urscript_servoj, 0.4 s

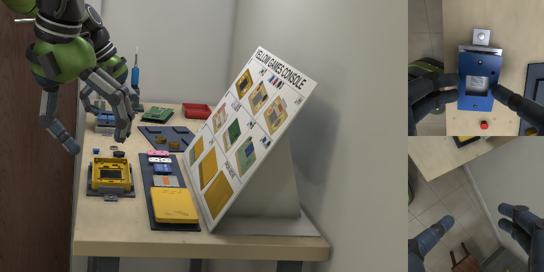R joints -12 -5 105 9 -112 13, 455 -121 189, 44 10 -89, 90 -3 44, 59, tips 0 -38 145, 12 38 147, -12 38 147. L joints 78 0 72 41 -56 104, 222 592 36, 0 0 -100, 94 34 0, 38, tips 0 27 129, 12 -28 131, -12 -27 131. Torso joints 832. Base. Camera 761 -966 443, -17 95 -26, 97 20 9
servoj([-0.2158, -0.0893, 1.8368, 0.1580, -1.9627, 0.2331]) # right
rq_move(135) # right
set_thumb([0.000, -0.038, 0.145]) # right
set_index([0.012, 0.038, 0.147]) # right
set_middle([-0.012, 0.038, 0.147]) # right
servoj([1.3574, 0.0037, 1.2609, 0.7137, -0.9756, 1.8100]) # left
rq_move(179) # left
set_thumb([0.000, 0.027, 0.129]) # left
set_index([0.012, -0.028, 0.131]) # left
set_middle([-0.012, -0.027, 0.131]) # left
set_torso([0.832])
set_base([0.000, 0.000, 0.0000])

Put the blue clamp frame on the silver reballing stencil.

set_thumb([0.000, -0.039, 0.145]) # right
set_index([0.012, 0.039, 0.146]) # right
set_middle([-0.012, 0.039, 0.146]) # right
servoj([1.3578, 0.0161, 1.2193, 0.7274, -0.9530, 1.7860]) # left
rq_move(208) # left
set_thumb([0.000, 0.023, 0.128]) # left
set_index([0.012, -0.025, 0.130]) # left
set_middle([-0.012, -0.024, 0.130]) # left
set_base([0.000, 0.000, -0.0003])
